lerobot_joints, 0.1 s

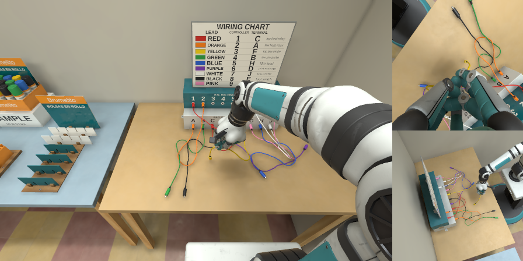R joints -6 -6 124 12 56 11, 462 88 1033, 10 18 -98, 98 -20 6, 15, tips 0 25 106, 9 -6 148, 4 10 148, 4 -11 124, 24 9 79. Torso joints 608. Base. Head 0 45. Camera 22 187 1557, 71 0 -71, 0 -100 0
{"j1.pos": -6.1, "j2.pos": -6.2, "j3.pos": 123.5, "j4.pos": 12.0, "j5.pos": 56.2, "j6.pos": 10.9, "grip.pos": 10, "thumb_x.pos": 0.0, "thumb_y.pos": 24.5, "thumb_z.pos": 105.6, "index_x.pos": 8.9, "index_y.pos": -5.6, "index_z.pos": 147.6, "middle_x.pos": 4.0, "middle_y.pos": 9.6, "middle_z.pos": 147.6, "ring_x.pos": 4.2, "ring_y.pos": -11.2, "ring_z.pos": 124.5, "little_x.pos": 23.5, "little_y.pos": 9.4, "little_z.pos": 78.8, "t1.pos": 608.4, "forward.pos": 0.0, "left.pos": 0.0, "turn_left.pos": 0.0, "pan.pos": 0.1, "tilt.pos": 45.0}

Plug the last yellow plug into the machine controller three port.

{"j1.pos": -6.1, "j2.pos": -6.7, "j3.pos": 122.8, "j4.pos": 10.0, "j5.pos": 55.3, "j6.pos": 24.5, "grip.pos": 14, "thumb_x.pos": 0.0, "thumb_y.pos": 27.6, "thumb_z.pos": 100.0, "index_x.pos": 7.4, "index_y.pos": -2.2, "index_z.pos": 146.3, "middle_x.pos": 4.2, "middle_y.pos": 6.3, "middle_z.pos": 146.3, "ring_x.pos": 12.0, "ring_y.pos": -16.9, "ring_z.pos": 112.7, "little_x.pos": 21.1, "little_y.pos": 6.9, "little_z.pos": 91.7, "t1.pos": 608.4, "forward.pos": 0.0, "left.pos": 0.0, "turn_left.pos": 0.0, "pan.pos": 0.0, "tilt.pos": 45.0}
